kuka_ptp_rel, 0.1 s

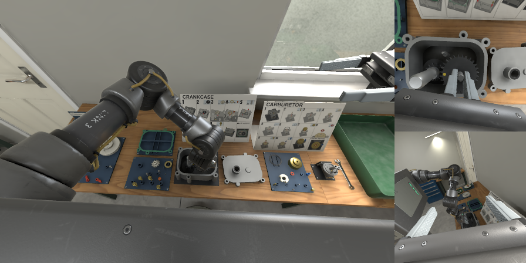R joints 37 71 -1 120 -57 48 -95, 411 -291 549, 10 97 -24, 99 -13 -8, 110. L joints 83 -11 -123 108 -68 -32 19, 385 -11 104, 29 -4 -95, -19 -98 -2, 14. Torso joints 874. Base. Head 3 56. Camera 121 3 749, 56 3 -83, 5 -100 0

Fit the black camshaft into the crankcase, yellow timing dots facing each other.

R: PTP_REL {A1 -0.22, A2 0.03, A3 0.09, A4 0.01, A5 0.05, A6 0.01, A7 -0.10}
L: PTP_REL {A1 -0.63, A2 0.18, A3 0.14, A4 -0.39, A5 -0.20, A6 -0.40, A7 -0.45}
L: GRIP(0.0)
